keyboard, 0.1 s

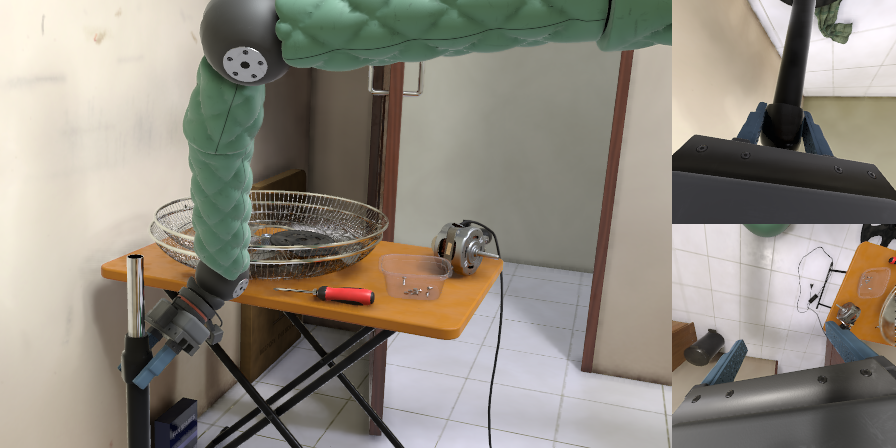R 627 -57 1439, 0 100 0, -100 0 -8, 110. L -293 545 1146, -59 65 -48, 63 0 -78, 47. Camera 1093, 1 25 97, 100 -4 0

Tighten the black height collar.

L> e4 x5
